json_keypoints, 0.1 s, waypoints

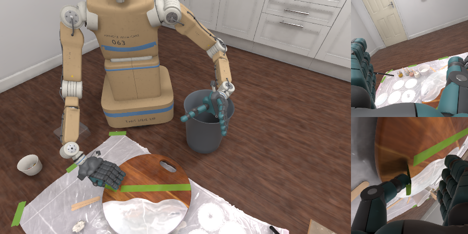R 712 -180 94, 42 58 -70, 9 74 66, 67, tips 0 -14 180, 43 79 186, 14 79 186, -14 79 186, -43 79 186. L 672 309 466, 76 -64 5, -60 -73 -33, 156, tips 0 97 180, 43 -93 183, 14 -93 183, -14 -93 183, -43 -93 183. Camera 1235 99 1095, -69 11 -72, 15 99 0
{"right": {"points": [661.8, -249.2, 177.9, 708.1, -212.3, 64.7, 715.6, -147.6, 122.4], "thumb": [0.0, -13.7, 179.9], "index": [42.7, 79.2, 186.0], "middle": [14.2, 79.2, 186.0], "ring": [-14.2, 79.2, 186.0], "little": [-42.7, 79.2, 186.0]}, "left": {"points": [580.0, 385.9, 460.3, 619.0, 244.0, 437.3, 724.2, 373.2, 495.2], "thumb": [0.0, 96.6, 180.2], "index": [42.7, -93.4, 183.4], "middle": [14.2, -93.4, 183.4], "ring": [-14.2, -93.4, 183.4], "little": [-42.7, -93.4, 183.4]}}

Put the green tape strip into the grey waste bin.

{"right": {"points": [662.1, -249.0, 178.1, 708.7, -209.2, 67.5, 715.6, -150.3, 120.0], "thumb": [0.0, -13.4, 179.7], "index": [42.7, 69.5, 188.0], "middle": [14.2, 69.5, 188.0], "ring": [-14.2, 69.5, 188.0], "little": [-42.7, 69.5, 188.0]}, "left": {"points": [578.9, 384.5, 458.9, 619.3, 242.9, 436.7, 723.0, 373.2, 494.8]}}
